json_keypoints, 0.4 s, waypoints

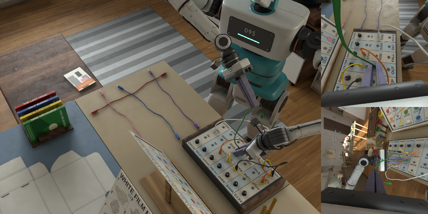R 387 170 327, 26 78 -57, -18 -55 -82, 2. L 442 178 80, -3 -51 -86, -100 6 0, 11. Base. Camera 1320 452 1325, -53 -41 -75, -62 79 0
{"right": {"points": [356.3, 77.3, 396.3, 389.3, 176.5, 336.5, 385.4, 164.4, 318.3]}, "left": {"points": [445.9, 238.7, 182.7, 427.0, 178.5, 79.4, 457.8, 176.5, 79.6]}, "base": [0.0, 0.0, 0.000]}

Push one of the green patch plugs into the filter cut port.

{"right": {"points": [356.7, 77.6, 396.6, 389.6, 176.3, 335.9, 385.9, 165.2, 319.3]}, "left": {"points": [447.0, 237.8, 182.3, 433.4, 178.3, 78.5, 453.4, 177.0, 78.6]}}
